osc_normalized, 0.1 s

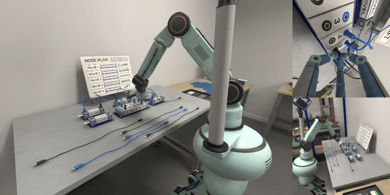R 498 78 933, 50 -49 -71, 50 -51 70, 4, tips 0 -18 146, 7 0 144, -5 -1 143. Base. Camera -249 714 1321, 69 -63 -36, -66 -75 3

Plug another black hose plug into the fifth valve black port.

[0.000, 0.000, 0.000, 0.000, 0.000, 0.000, 0.89, 0.000, 0.000, 0.000, -0.005, -0.010, -0.008, 0.004, -0.013, -0.007, 0.000, 0.000, 0.000]
